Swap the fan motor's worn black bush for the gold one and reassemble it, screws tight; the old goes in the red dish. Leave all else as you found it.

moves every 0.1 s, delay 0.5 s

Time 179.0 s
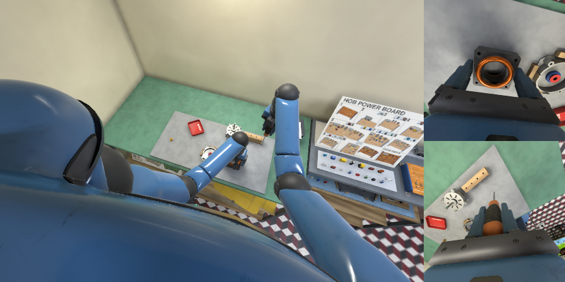C561 R565671361500600500571500430030e558629284 L530721345501600501406500533092e475648288 E525560

L499481499
L497481500
L493486502500500501460
L486492505500500501460
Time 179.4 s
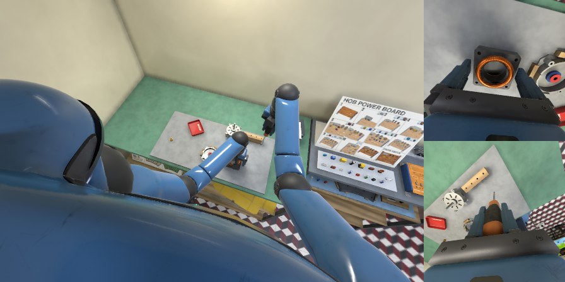C561 R565671361500600500571500430030e558629283 L530721345500600500406500533093e474648288 E525560

L478497508500500500460
L468499510
L460500512
L458499513500500500460
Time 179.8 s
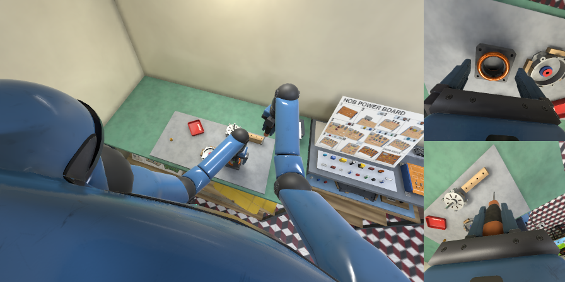C561 R565671361500600500571500430030e558629283 L528714345500600500406500533093e473649287 E525560

L460499513500500500470
L467500511
L474501508500500501500
L484502505
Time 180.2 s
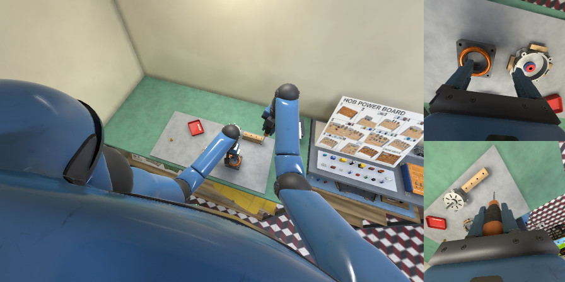C561 R565671361500600500571500430030e558629283 L517712349500600500406500533076e469650285 E525560

L492503503
L497502501
hold
hold
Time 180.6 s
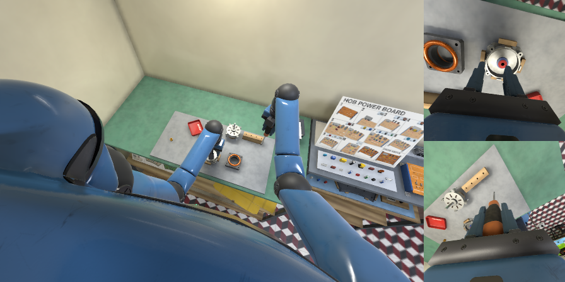C561 R565671361500600500571500430030e559629283 L501713354501600500406501533039e464651283 E525560

L500507500
L500514500
L500516500
L500515500
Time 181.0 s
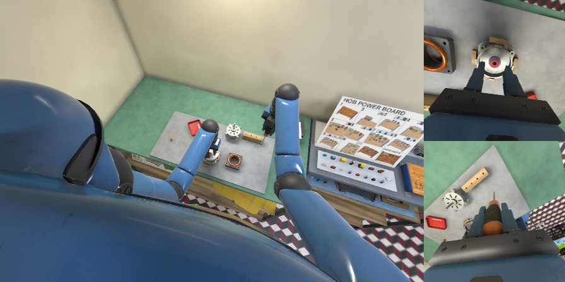C561 R565671361500600500571500430030e558629283 L498713355500600500406500533039e463651283 E525560

L500512500
L500508499
L500504499
hold
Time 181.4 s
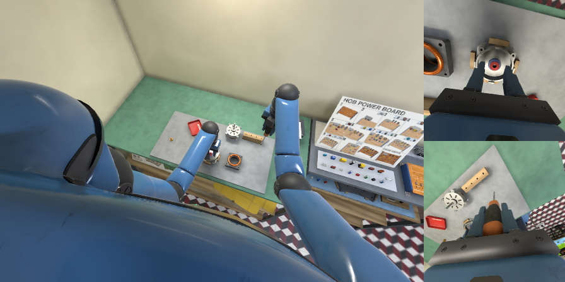C561 R565671361500600500571500430030e558629283 L498718355500600500406500533039e463651283 E525560

hold
L499500500500500500497
hold
L500499500
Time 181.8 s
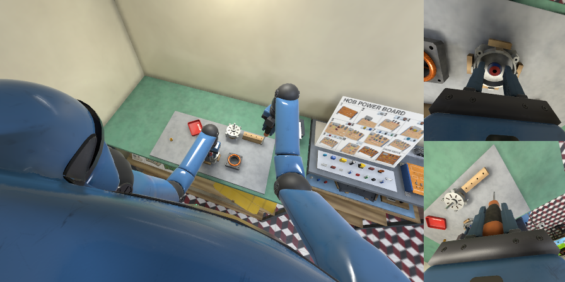C561 R565671361500600500571500430030e558629283 L498722355500600500406500533039e463651284 E525560

hold
L500499500500500500497
L500500500
L500500500500500500497
hold
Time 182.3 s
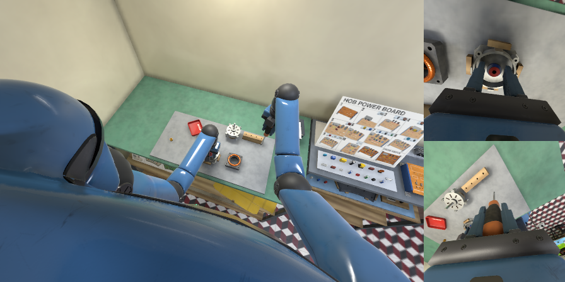C561 R565671361500600500571500430030e558629283 L497723355500600500406500533036e463651284 E525560

L500500499500500500497
hold
hold
hold
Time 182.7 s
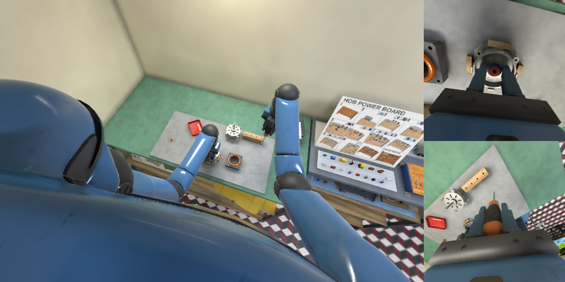C561 R565671361500600500571500430030e558629283 L497723355500600500406500533030e463651284 E525560

L499490500500500500490
L497481500500500500490
L491482499500500500490
L484487497
L473493496
L464498496
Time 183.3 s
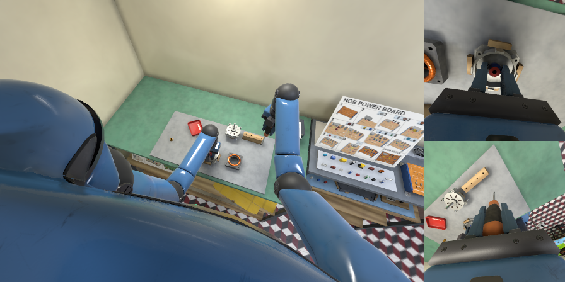C561 R565671361500600500571500430030e558629283 L497722355500600500406500533029e463651284 E525560

L460500495
L460500495
L467502495
L477506496
